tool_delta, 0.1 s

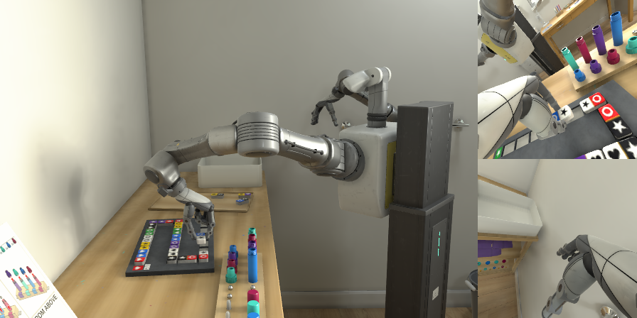R 402 288 2188, 0 100 0, -72 0 70, 104, tips 9 -10 133, 25 112 135, 7 113 135, -11 113 131. L -125 494 1285, -1 100 2, -99 0 -16, 10, tips 16 -32 134, 17 -69 135, 7 -48 68, -11 -47 60. Base. Camera 1349, 0 20 98, 100 2 0

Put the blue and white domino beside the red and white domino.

R500500500 L517495509501502510490t501484496i502515496m500500500r500501500 B500500500
